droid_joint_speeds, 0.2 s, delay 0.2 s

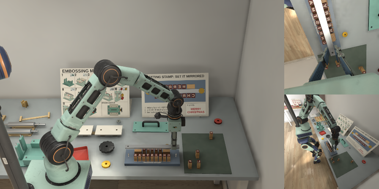R joints 51 41 -15 91 13 50 18, 293 -478 901, 0 0 -100, 100 2 0, 21. Torso joints 358. Base. Camera -854 -426 2015, 81 7 -58, 5 -100 -4

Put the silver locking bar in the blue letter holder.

[0.00, 0.03, 0.00, -0.01, 0.01, 0.00, 0.02, 1.00, 0.000, 0.000, 0.000, 0.00]
